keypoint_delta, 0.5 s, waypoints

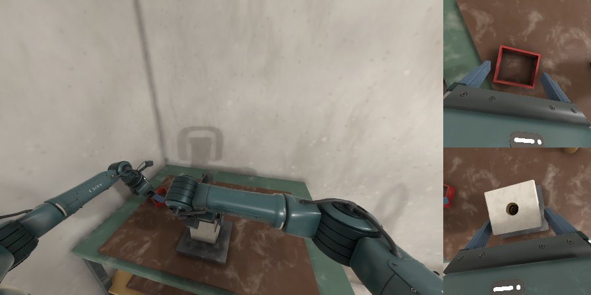R -60 403 341, 11 89 45, 97 0 -23, 108. L -307 486 547, 36 86 35, 69 0 -72, 106. Base. Camera 539, 0 41 91, 100 0 0

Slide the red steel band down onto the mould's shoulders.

R500500500496500501504500499 L510523510482500519518500481 B500500500
